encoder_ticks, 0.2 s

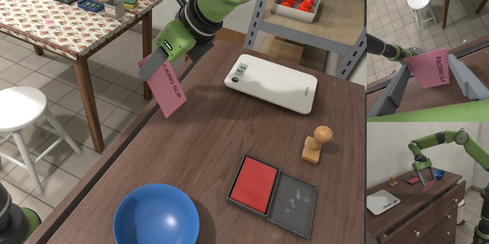R joints -36 42 62 -20 124 1, 286 318 1069, -55 9 -83, 16 99 0, 76. Camera 507 -80 1384, -25 65 -72, 89 44 9
1642,2530,2754,1817,3464,2055,76

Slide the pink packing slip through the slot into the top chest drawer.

1639,2599,2654,1690,3658,1863,74
